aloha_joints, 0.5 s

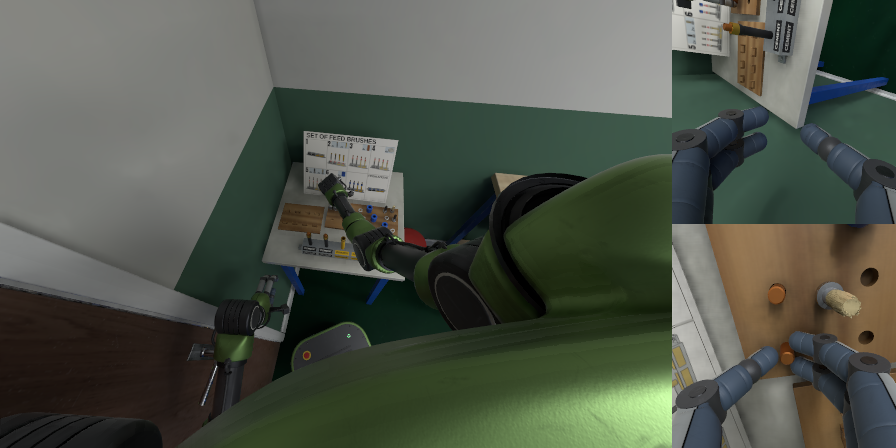R joints 0 27 53 -29 -49 -131, 672 -259 35, 0 0 -100, -82 57 0, 9, tips 0 -13 146, 12 13 147, -12 12 147. L joints -25 -31 137 0 -98 -1, 350 93 193, 67 -33 -66, -60 29 -75, 26, tips 0 22 145, 12 -21 147, -12 -21 147. Torso joints 785. Base. Head -22 60. Camera 95 -25 924, 46 -19 -87, -38 -92 0
[-0.442, -0.546, 2.396, 0.003, -1.702, -0.009, 0.20, 0.000, 0.022, 0.145, 0.012, -0.021, 0.147, -0.012, -0.021, 0.147, -0.004, 0.467, 0.918, -0.514, -0.851, -2.291, 0.07, 0.000, -0.013, 0.146, 0.012, 0.013, 0.147, -0.012, 0.012, 0.147, 0.785, 0.000, 0.000, 0.000, -0.392, 1.044]

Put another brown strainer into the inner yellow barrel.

[-0.442, -0.546, 2.396, 0.003, -1.702, -0.009, 0.21, 0.000, 0.022, 0.145, 0.012, -0.021, 0.147, -0.012, -0.021, 0.147, -0.005, 0.467, 0.918, -0.515, -0.851, -2.290, 0.00, 0.000, -0.009, 0.145, 0.012, 0.009, 0.146, -0.012, 0.007, 0.147, 0.785, 0.000, 0.000, 0.000, -0.389, 1.042]
